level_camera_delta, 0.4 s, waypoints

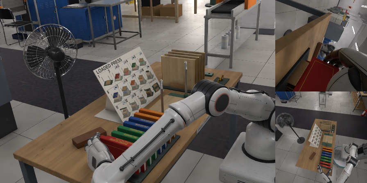R -119 670 926, 49 31 81, -86 1 52, 136, tips 24 -29 168, 30 162 168, 6 162 169, -17 163 164, -39 151 143. Base. Camera 762, -3 41 91, 100 8 0

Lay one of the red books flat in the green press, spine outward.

R501410508477496499500t495530507i499479507m500489503r500496501l500503498 B500500500
